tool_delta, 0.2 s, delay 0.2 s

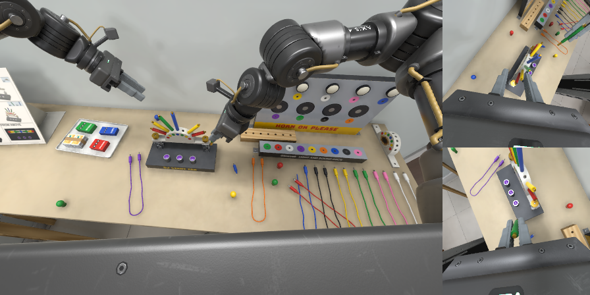R -20 418 309, -48 87 9, 29 6 95, 11. L -249 364 432, 58 81 5, 26 -13 -96, 34. Base. Camera 640, 0 84 54, 100 0 0

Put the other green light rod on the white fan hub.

R579527533507511475489 L457422539527475456500 B500500500
